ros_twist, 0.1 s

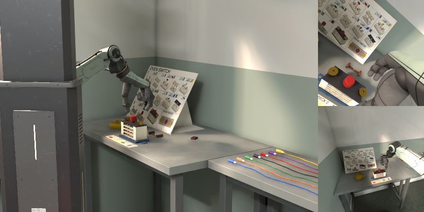R 403 -246 147, 0 -2 -100, 59 -81 2, 67, tips 19 14 149, 31 99 150, 8 99 150, -13 49 80. Base. Camera -1643 -489 545, 98 7 -19, 7 -100 0

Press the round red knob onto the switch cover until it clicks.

twist: {linear: {x: -0.133, y: -0.058, z: 0.067}, angular: {x: 0.04, y: -0.03, z: 0.00}}
gripper: {position: 0.080}
thumb: {thumb_x: 0.000, thumb_y: 0.000, thumb_z: 0.000}
index: {index_x: 0.000, index_y: 0.000, index_z: 0.000}
middle: {middle_x: 0.000, middle_y: 0.000, middle_z: 0.000}
ring: {ring_x: 0.000, ring_y: 0.000, ring_z: 0.000}
cmd_vel: {linear: {x: 0.000, y: 0.000}, angular: {z: 0.00}}
